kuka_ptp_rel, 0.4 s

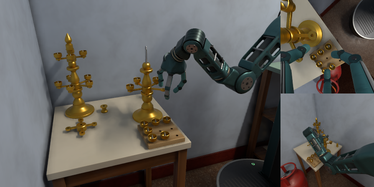R joints -1 36 100 -50 -107 -141, 546 -104 897, 2 -20 -98, -38 91 -19, 66, tips 0 -56 152, 17 10 152, -42 24 153. Torso joints 565. Base. Camera 890 656 1252, -25 -88 -41, -96 28 -3

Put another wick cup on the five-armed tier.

PTP_REL {A1 -6.27, A2 0.58, A3 -9.97, A4 -2.76, A5 7.54, A6 7.78}
